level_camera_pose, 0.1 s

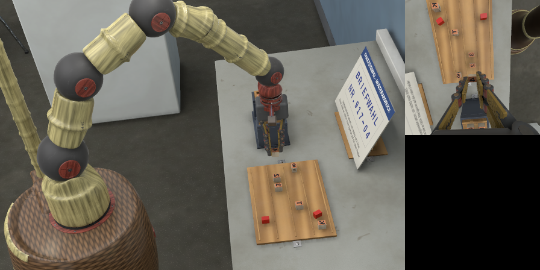R 59 1258 1401, 0 100 0, -100 0 2, 21. Camera 1385, -8 64 76, 99 13 0
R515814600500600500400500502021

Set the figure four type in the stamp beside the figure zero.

R514809615500600500400500501013
